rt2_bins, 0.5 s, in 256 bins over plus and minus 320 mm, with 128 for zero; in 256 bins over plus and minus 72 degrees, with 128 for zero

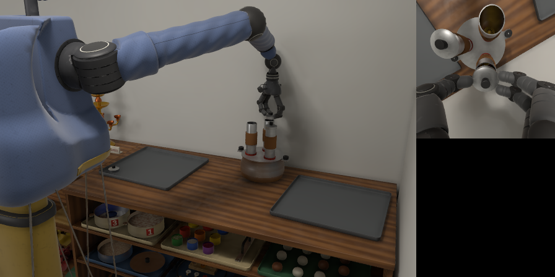R 982 -474 292, 1 -1 -100, 55 83 0, 44, tips 0 -35 160, 15 32 160, -15 31 160. Base. Camera -838 -1066 823, 84 43 -32, 46 -89 -1

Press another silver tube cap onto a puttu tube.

0 125 130 126 128 128 128 206 128 128 128 128 128 128 128 128 128 128 128 128
